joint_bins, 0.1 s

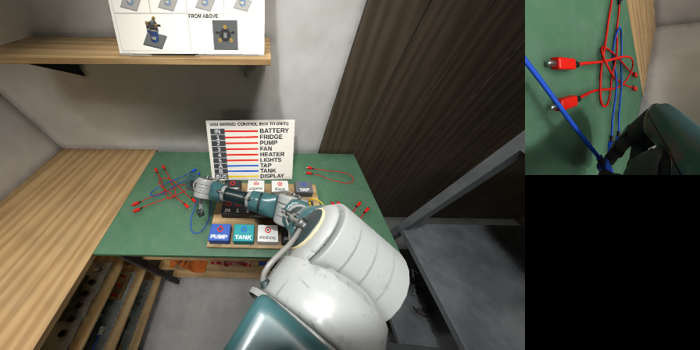R joints 22 32 -29 80 -2 -46 -5, 643 -311 848, 30 -60 -74, 90 44 0, 0, tips 15 38 124, 16 59 125, 6 44 67, -10 40 59, -21 40 54. Torso joints 803. Base. Head -54 49. Camera 100 -67 1521, 39 -53 -76, -80 -59 0

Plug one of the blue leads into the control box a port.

128 128 128 130 128 127 128 0 128 128 128 128 128 128 128 128 128 128 128 128 128 128 128 128 128 128 128 128 128
